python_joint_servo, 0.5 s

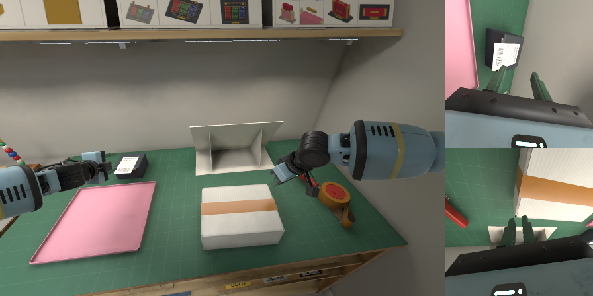R joints 115 49 -116 110 80 -55 39, 497 -218 175, 28 16 -94, -42 91 3, 15. L joints 98 60 -110 87 19 -26 -6, 651 421 163, 85 1 -53, 53 2 85, 52. Torso joints 492. Base. Camera 133 -5 628, 78 -4 -62, -6 -100 0
right.servo_j([2.006, 0.859, -2.019, 1.920, 1.398, -0.962, 0.689])
right.gripper.move(0.015)
left.servo_j([1.704, 1.041, -1.920, 1.518, 0.336, -0.454, -0.110])
left.gripper.move(0.052)
torso.move(0.492)
base.move(0.000, 0.000, 0.000)

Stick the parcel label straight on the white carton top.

right.servo_j([2.029, 0.846, -2.036, 1.933, 1.402, -0.953, 0.609])
left.servo_j([1.708, 1.042, -1.920, 1.520, 0.338, -0.455, -0.112])
